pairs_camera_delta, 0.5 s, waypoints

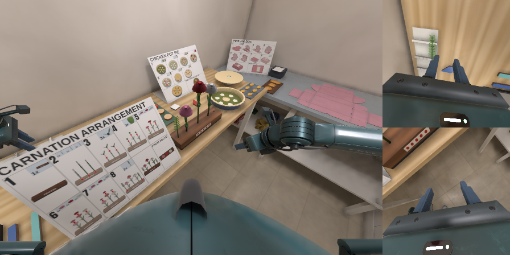R 217 65 511, -17 26 95, 94 -25 24, 66. L -631 63 503, -9 57 82, 58 69 -42, 34. Base. Head 0 46. Camera 533, 0 -70 -72

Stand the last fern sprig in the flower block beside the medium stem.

R: position x=+0 y=+0 z=+0 | L: position x=-70 y=+39 z=+39 rotation rx=-4.3 ry=-28.9 rz=+7.6 | base forward=+0 left=+0 turn_left=+0.0
